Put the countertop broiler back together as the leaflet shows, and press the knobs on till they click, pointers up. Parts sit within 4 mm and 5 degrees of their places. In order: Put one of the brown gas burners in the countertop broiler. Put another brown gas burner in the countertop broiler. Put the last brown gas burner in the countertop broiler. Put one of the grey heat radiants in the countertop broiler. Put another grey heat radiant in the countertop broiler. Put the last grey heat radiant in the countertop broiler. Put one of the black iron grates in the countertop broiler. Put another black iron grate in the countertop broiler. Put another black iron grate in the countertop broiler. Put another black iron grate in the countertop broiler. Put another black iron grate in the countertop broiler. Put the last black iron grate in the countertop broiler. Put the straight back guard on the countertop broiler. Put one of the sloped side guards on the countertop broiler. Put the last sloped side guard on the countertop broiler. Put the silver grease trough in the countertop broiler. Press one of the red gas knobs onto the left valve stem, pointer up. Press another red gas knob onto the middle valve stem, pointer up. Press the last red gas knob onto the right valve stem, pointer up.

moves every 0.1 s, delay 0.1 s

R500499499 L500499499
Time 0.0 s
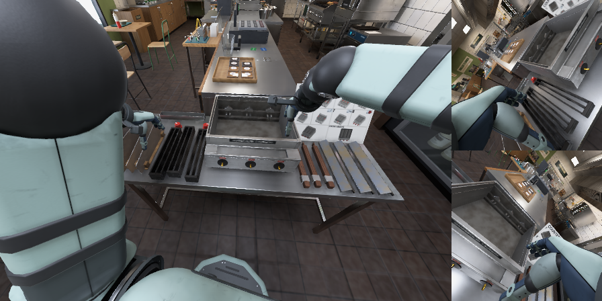C549 R553580349500600500527500596081t513490603i518589604m503589605r489590602e573517262 L444587342500600500473500404081t513510603i518411604m503411605r489410602e474510276 E515548

R500496499 L500496499
R500490499e500492501 L500490499e500491501
R500482498e500483501 L500482498e500483501
R500477498e500479501 L500477498e500478501
R500478498e500479502 L500478498e500479502
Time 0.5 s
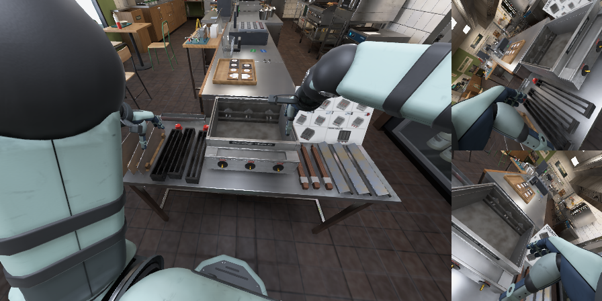C549 R553579349500600499527500596081t513490603i518589604m503589605r489590602e573518262 L444587342500600499473499404081t513510603i518411604m503411605r489410602e474511275 E515549

R500484499e500483502 L500484499e500483504
hold
hold
hold
hold
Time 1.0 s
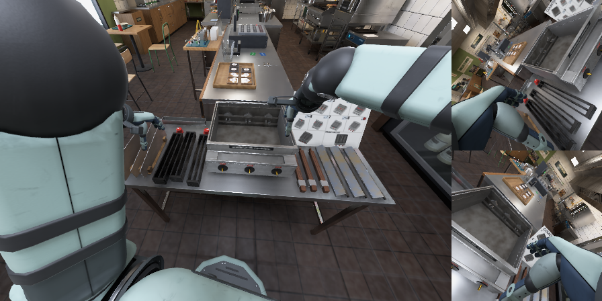C549 R553580349500600499527501596081t513490603i518589604m503589605r489590602e573517262 L444587342500600499473499404081t513510603i518411604m503411605r489410602e474510276 E515548

hold
E497502
E481515
E457534
E440547
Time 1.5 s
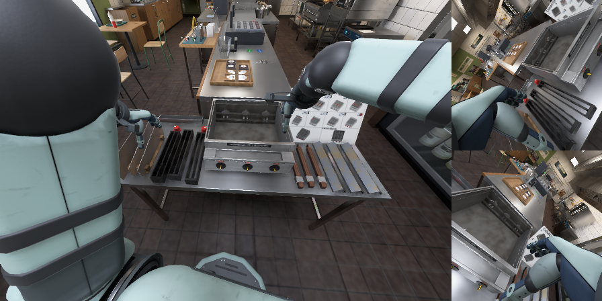C550 R549579352500600499523500597081t513490603i518589604m503589605r489590602e571516265 L440587340500600499477500403081t513510603i518411604m503411605r489410602e472510275 E513550

E444544
hold
hold
hold
hold
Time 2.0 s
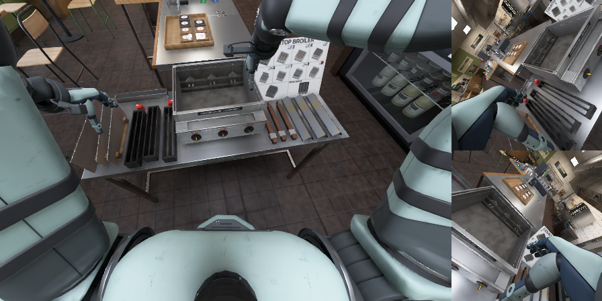C560 R522577361500600499501501600081t513490603i518589604m503589605r489590602e563513281 L419584326500600499498499400081t513510603i518411604m503411605r489410602e464507270 E500560

hold
L501499499
hold
B502499501
B508496506
B517492512
B526488519
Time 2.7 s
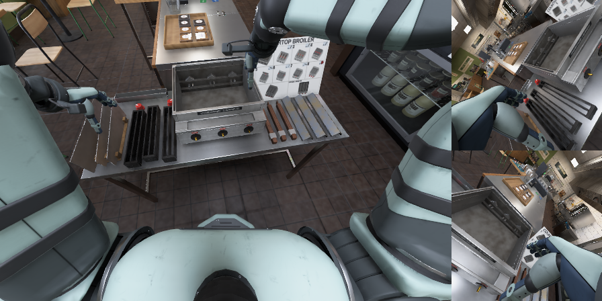C560 R522576362500600500501500600081t513490603i518589604m503589605r489590602e563513283 L418584326500600500499500400081t513510603i518411604m503411605r489410602e465507271 E500560

B535484525
B543480531
B549478535
B552477538
B556475541
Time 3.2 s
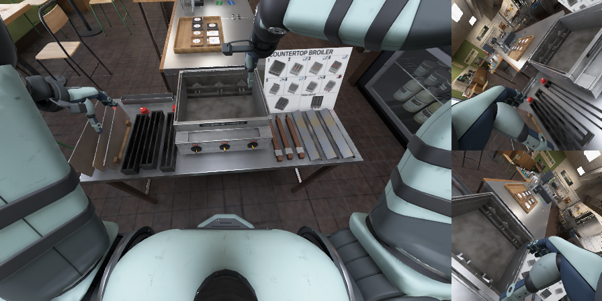C560 R521577362500600499501501600081t513490603i518589604m503589605r489590602e562513279 L418584326500600499499499400081t513510603i518411604m503411605r489410602e463507268 E500560

B557475541
B556475540
B553477538
B549478536
B543481531
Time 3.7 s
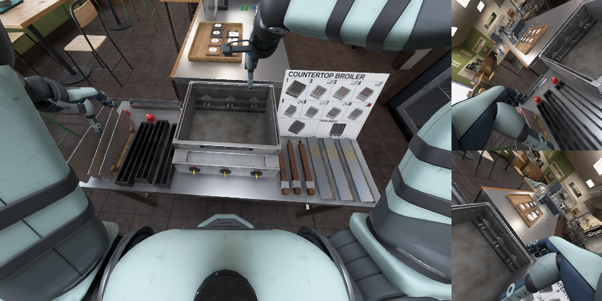C560 R521577361500600499501501600081t513490603i518589604m503589605r489590602e562513278 L418584326500600499499499400081t513510603i518411604m503411605r489410602e463507267 E500560

B535484526
B527488520
B518491513
B508496506
hold
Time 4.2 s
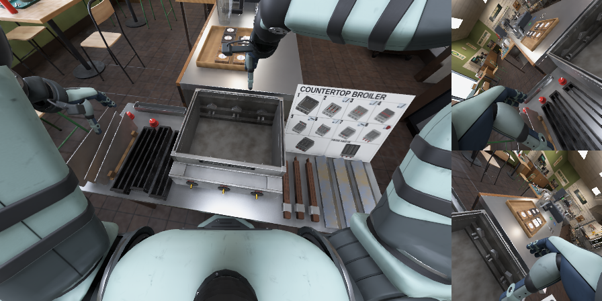C561 R521577360500600499501501600081t513490603i518589604m503589605r489590602e562513280 L418584325500600499499499400081t513510603i518411604m503411605r489410602e464507268 E500560

hold
hold
hold
hold
hold
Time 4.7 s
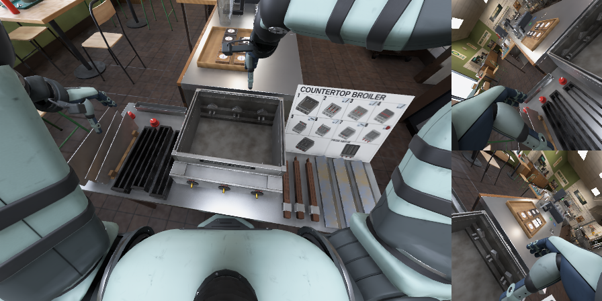C560 R522576361500600500501500600081t513490603i518589604m503589605r489590602e563513282 L418584326500600499499499400081t513510603i518411604m503411605r489410602e464507270 E500560

hold
hold
R510504493500497500500t500502501i500498501m500497500r500497500 L501501499501505500500
R522510488499493499500t500506501i500494501m500494500r500494500 L501503501501510500500
R534515483499489499500t500509501i500491501m500491500r500491500 L502504502502514501500
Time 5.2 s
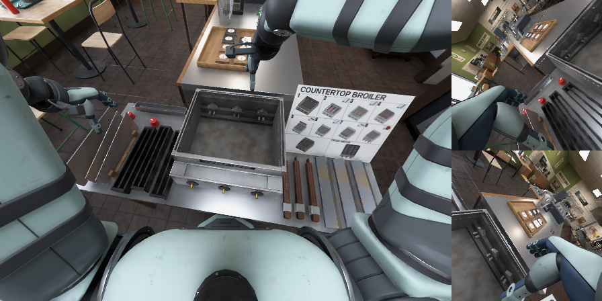C560 R526579359501600499496501600081t513492604i518586605m503586605r490586602e568513280 L419585326500600500492500400081t513510603i518411604m503411605r489410602e462507270 E500560

R541519479499486499500t500510500i500490500m500490500r500490500 L502505502502517501500
R543520476499485499500t500510500i500490500m500489500r500490500 L502505502502518501500
R544520475498485499500t500510500i500490500m500489500r500490500 L501506502503519500500
R544520476498485499500t500511500i500490500m500489500r500489500 L501506503503519500500
R544521476498485499500t500507500 L500507503502519500500
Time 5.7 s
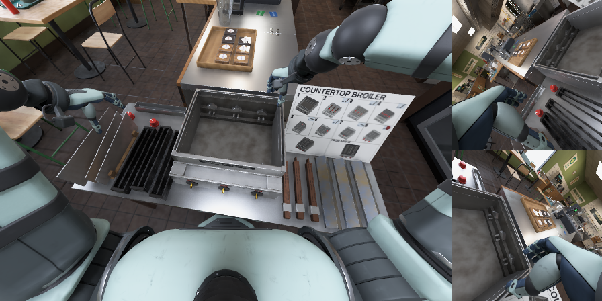C560 R546588348503600497473504596052t513507605i518571606m503571605r490572602e588516273 L419587328500600504463504407081t513510603i518411604m503411605r489410602e451507272 E500560

R543521477498485499500t500511499i500495499m500498499r500495500 L501506503502519501500
R543521477498485498500t500499500i500499500m500499500r500499500e540526478 L501506502503519501500
R544520476499485498500t500501500i500497500m500496500r500497500e538531478 L501506502503519501500
R544520476499485498500t500503500i500498500m500499500e538539478 L500506502503519500500
R543521477498484499500t501520496i500489498m500496499e536547480 L500506502502519500500e474507503
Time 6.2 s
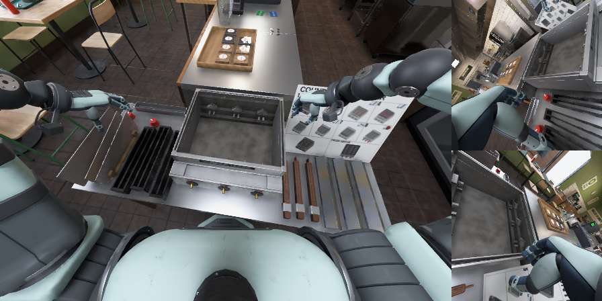C560 R569599336506600496448507585038t513513604i518564605m503564605r490565602e611529261 L419591330501600509433507426081t513510603i518411604m503411605r489410602e440509276 E500560

R543521477498484498500t500500501i500499500m500499500e531552483 L500506503502519501500e475507501
R541522476499484498500t500503500i500498500m500498500e525553484 L500506503503519501500e475507500
R538525474499484498500t500492501i500504501m500500501e519552485 L501506503503519500500e476509502
R533529471498483498500e513549486 L500506503502519500500e478511504
R527532468498483497500e508543487 L500506502502519501500e479512503
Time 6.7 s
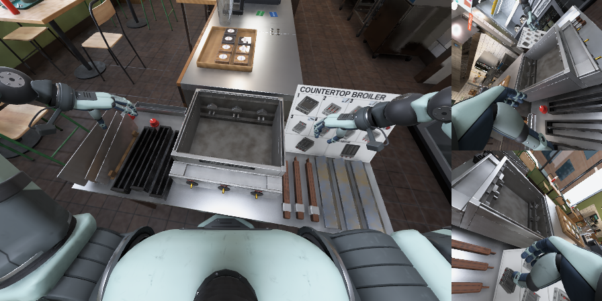C560 R590612323509599496426510566030t513519604i518561605m503563605r490563602e627558250 L420594332504599513412509454081t513510603i518411604m503411605r489410602e426513277 E500560

R519536467498482497500e505537486 L500507503503519501500e479512502
R511538466498482497500e502531485 L500506503503519500500e478513502
R502540465498483497500e501524484 L500506502502518500500e481514506
R496542465498484498500 L500506502502519501500e483515506
R491541466498485498500e499516484 L500506503503519501500e483516506
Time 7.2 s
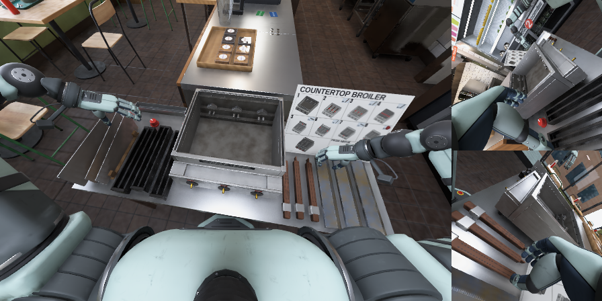C560 R597632306514599496409515539034t513516604i518562605m503563605r490563602e630578242 L420597334508599515401509488081t513510603i518411604m503411605r489410602e416520278 E500560

R489538469499486498500e499508486 L500506503502518500500e485517507
R490533473499488499500e499503489 L500505502502515500500e488515506
R492526478499490499500 L500504501502512500500e490512503
R496515487 L500502500501507500500e494507501
R498505494500498500500 L500500500500503500500
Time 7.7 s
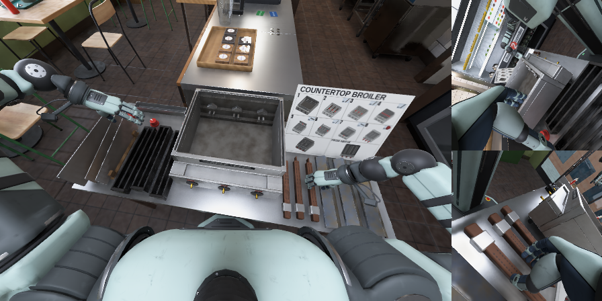C560 R593650292517598497403517518034t513516604i518562605m503563605r490563602e629583235 L421600336512598516402509516081t513510603i518411604m503411605r489410602e409527281 E500560

L500500499
hold
hold
R500500499
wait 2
R500499499
R500499498 L500499498
hold
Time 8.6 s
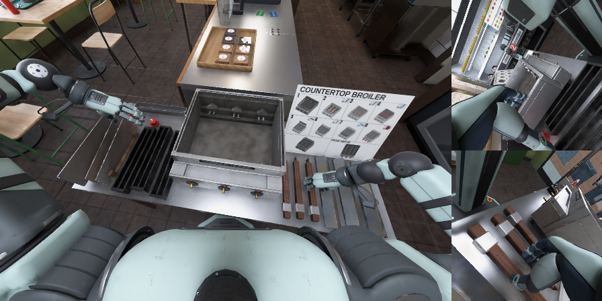C560 R592651291517599497403517517034t513516604i518562605m503563605r490563602e629584234 L421600336512598516402509518081t513510603i518411604m503411605r489410602e408528281 E500560

hold
hold
R502509497500499500500 L499499499
R504518495
R504521496
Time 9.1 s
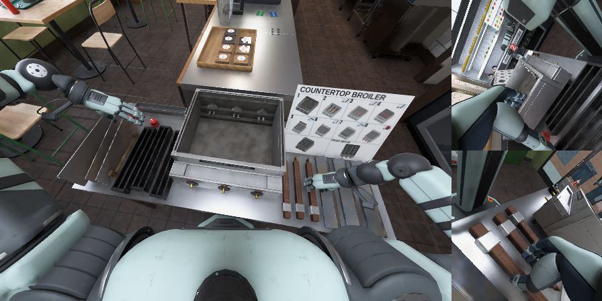C560 R593654290517599497403517516034t513516604i518562605m503563605r490563602e629584233 L421600336512598516402509518081t513510603i518411604m503411605r489410602e408528281 E500560

R502519498500500499500
R502515498
R503510499500500500500
hold
R501502499
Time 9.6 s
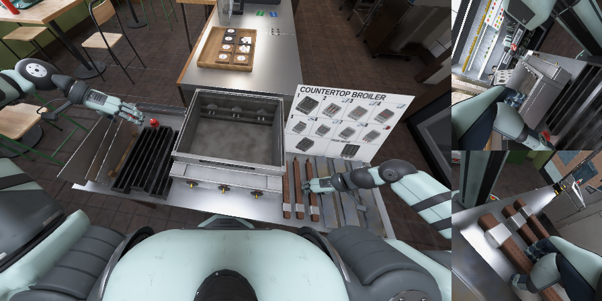C560 R594661290517598497403517516033t513516604i518562605m504562605r490563602e629583234 L421600336512598516402509518081t513510603i518411604m503411605r489410602e408528281 E500560

hold
Ri500501500
Rt500502500i500499500m500498500r500498500
Rt500505500i500495500m500495500r500494500
Rt500508500i500492500m500499500r500491500
Rt500510500i500494500r500490500
Rt500506500i499500500m500499500r500499500
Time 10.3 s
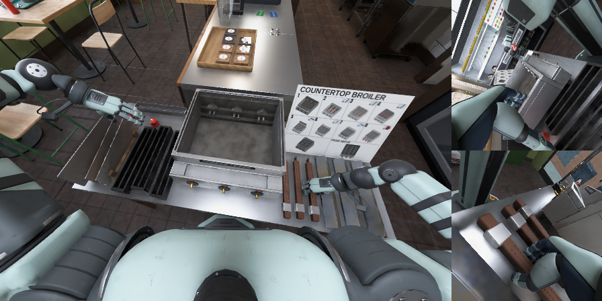C560 R594661290517599497403517516024t513522604i518558605m504560605r489557603e629583235 L421600336512598516402509518081t513510603i518411604m503411605r489410602e408528281 E500560

R502501498t500508498i499496499m500496499r500497499
Rt502522491i499487496m500491498r500494498
Rt504533482i500478492m500488496r501492497
Ri500479492
Rt505534482i499477492m500488496
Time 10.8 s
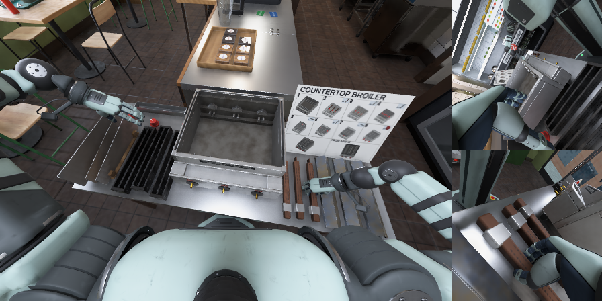C560 R595661290517599497403517516018t513525604i519556605m503557605r489556602e629583234 L421600336512598516402509518081t513510603i518411604m503411605r489410602e408528281 E500560

Ri498478492r500494498
hold
hold
R501491499
R502481499
R500470502
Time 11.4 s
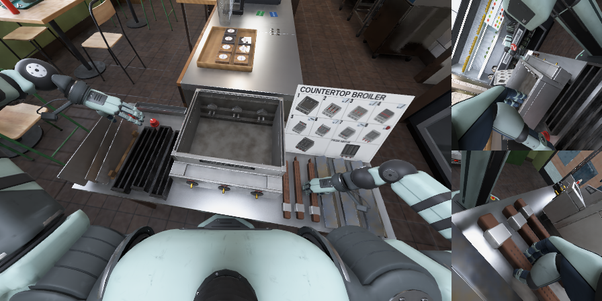C560 R595660289517598496403518516018t514525604i517556605m503556605r489555602e629584234 L421600336512598516402509518081t513510603i518411604m503411605r489410602e408528281 E500560

R497461504502500499500t502534482i500476490
R494454508504500499500e501492501
R493450510504500499500e502484504
R492449511504500499500e503483510
R492451512504500499500t500534481r501496499e501487512
